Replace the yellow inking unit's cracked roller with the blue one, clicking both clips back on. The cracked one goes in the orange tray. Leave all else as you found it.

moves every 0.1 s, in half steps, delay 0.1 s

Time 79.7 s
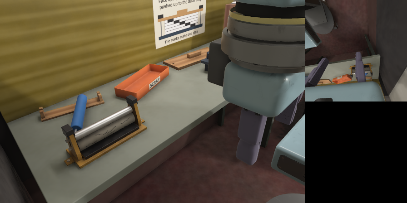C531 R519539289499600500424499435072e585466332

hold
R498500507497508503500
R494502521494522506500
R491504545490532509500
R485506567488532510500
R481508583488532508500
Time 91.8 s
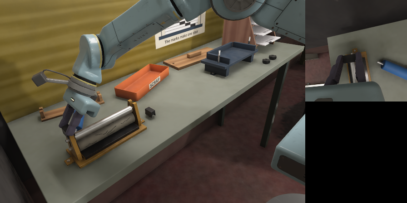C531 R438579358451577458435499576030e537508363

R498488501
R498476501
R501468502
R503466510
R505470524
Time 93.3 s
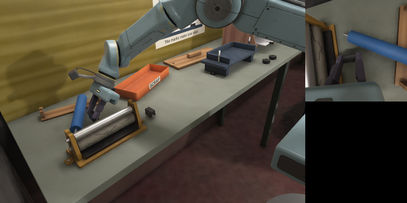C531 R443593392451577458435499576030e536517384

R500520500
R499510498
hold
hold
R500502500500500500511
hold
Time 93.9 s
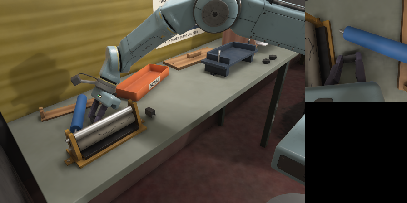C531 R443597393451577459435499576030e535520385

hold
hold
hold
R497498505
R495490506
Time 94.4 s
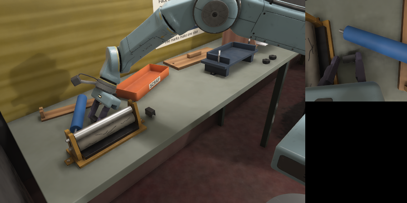C531 R443597393451577459435499576041e535520386

R497482503
R501464498
R506446494501500498500
R518436484503500495500
R536442466506500492500
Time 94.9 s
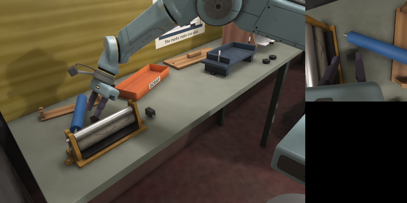C531 R444586392452578459435500576041e537513383

R552448451510500491500
R560454442511500488500e533420431
R557472447510500486500
R543496457509500489500
R524522470506500492500
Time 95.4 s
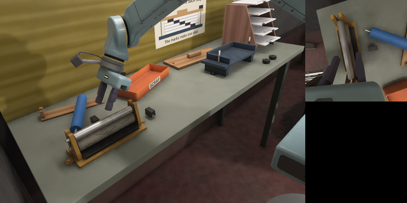C531 R458576379459585466435499576041e544496370

R504540478
R493546483
R492536486
R492522488
R498512492
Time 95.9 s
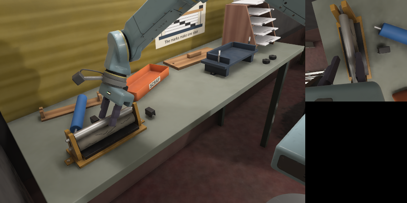C531 R458586374462586468435499576041e542499366

hold
hold
R499500498
hold
hold
R500500500
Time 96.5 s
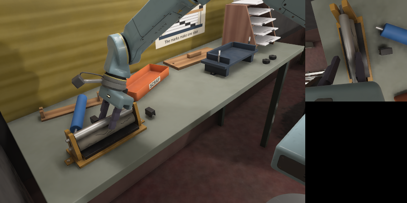C531 R458586373461586468435499576041e542499365

R500500500500500500460
hold
hold
hold
hold
hold
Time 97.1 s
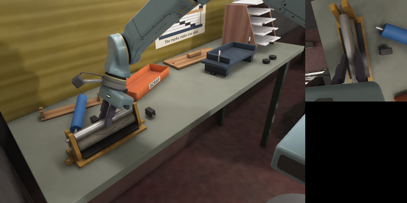C531 R458586373461586468435499576021e542499365

hold
hold
R500496500
R500488500
R500466500
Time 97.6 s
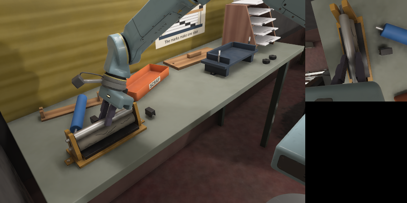C531 R458586373462586468435499576020e542499365

R500440500
R504426505
R508430514
R519452534
R533486559
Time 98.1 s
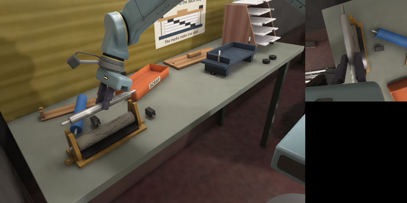C531 R459572374461586468435499576020e547492365

R545514578
R552528587
R555532590
R553534592
R553532591500500500500
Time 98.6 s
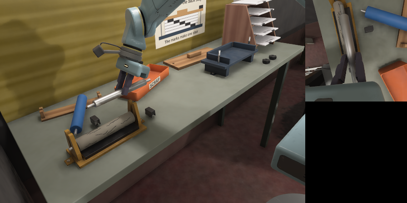C531 R472576398461586468435499576020e552489380

R553534591
R550538583
R542544569
R529552548
R514560525
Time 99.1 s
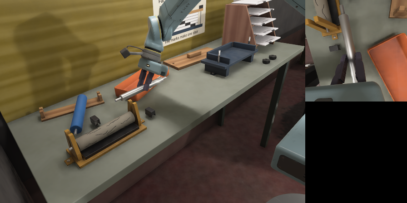C531 R485588419462587468435499576020e553493395

R504556507
R502542499
R502526501
R501512502
R500504500
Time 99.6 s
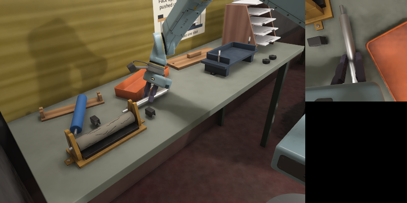C531 R486600421462587468435499576020e550499399

hold
hold
R500500500501500502527
hold
hold
hold
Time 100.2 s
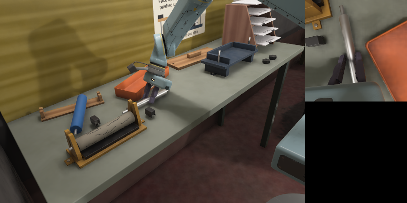C531 R486600421461586468435498576030e550499399

hold
hold
R498500501
R497500503
R495492506
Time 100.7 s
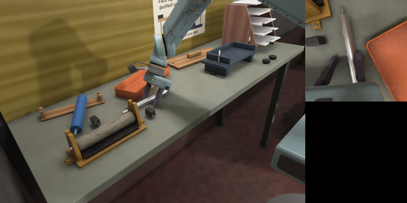C531 R486600422461586468435498576047e550499399

R497482503
R499464498e505482482
R499442496
R493432485
R484440467
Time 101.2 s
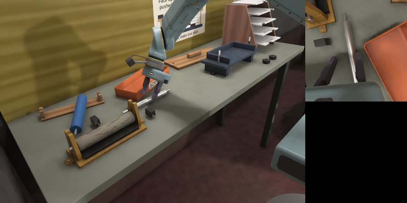C531 R485592422461586468435498576047e552496396

R470452442
R460460424
R455466415
R454468412
R457472413
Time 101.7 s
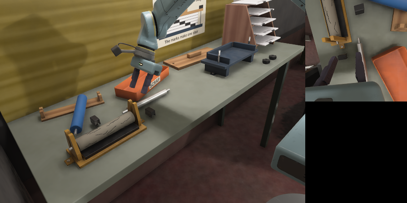C531 R475578403461586468435498576047e552488380

R457474415
R458490425
R460512437
R463540453
R466558462
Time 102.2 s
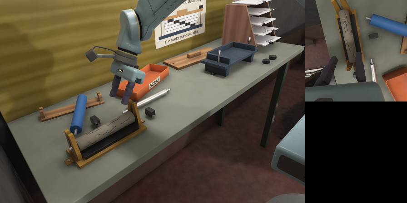C531 R464576382461586468435498576047e547492369

R471566473500500500500
R474562477
R479552479
R487538483
R493522490
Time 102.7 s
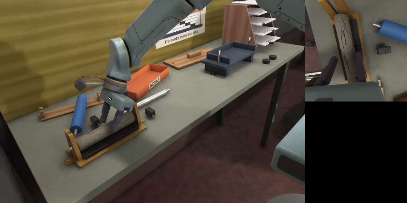C531 R457592375461586468435498576047e540503367

R498510492
hold
hold
R500502500
hold
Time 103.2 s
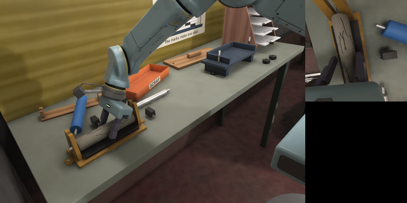C531 R456594374461586468435498576047e539504367

R500500500
hold
R500500500500500500460
R500500500500500500460
R500500500500500500460
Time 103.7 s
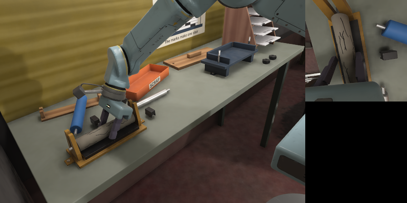C531 R456594374461586468435498576044e539504367

R500500500500500500466
hold
hold
R500496500
R500488500
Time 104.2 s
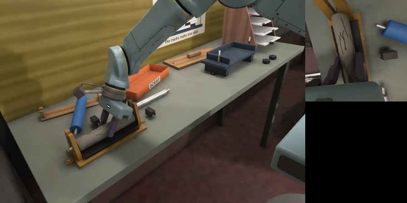C531 R456594374461586468435498576034e539504367

R500470500
R500448500
R502432501
R500424500
R501426504
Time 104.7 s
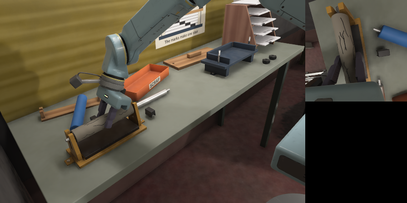C531 R456583374461586468435498576034e543497365

R504432513500498500500
R511454536500496500500
R517482564500494500500
R522504585501490502500
R528514598501490504500
